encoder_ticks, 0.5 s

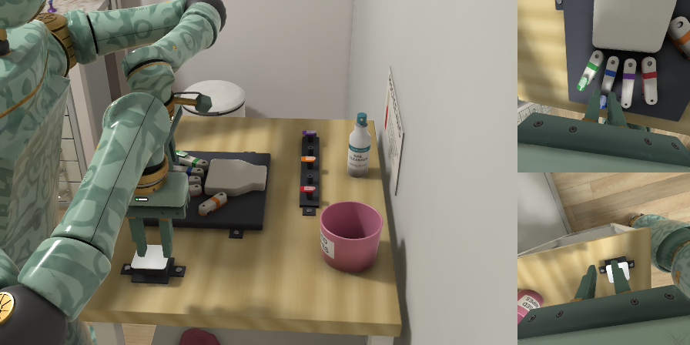R joints 104 51 -66 131 -129 135 121, 423 -198 102, 1 1 -100, -100 0 -1, 27. L joints 112 27 -87 133 142 -129 -36, 380 113 48, 4 19 -98, -14 -97 -20, 14. Torso joints 149. Base. Camera 638 -902 725, -7 82 -57, 100 7 -2
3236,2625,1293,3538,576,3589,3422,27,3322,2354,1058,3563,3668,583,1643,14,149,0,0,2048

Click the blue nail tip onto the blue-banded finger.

3237,2625,1293,3538,577,3589,3422,27,3318,2354,1060,3563,3663,585,1642,29,149,0,0,2048
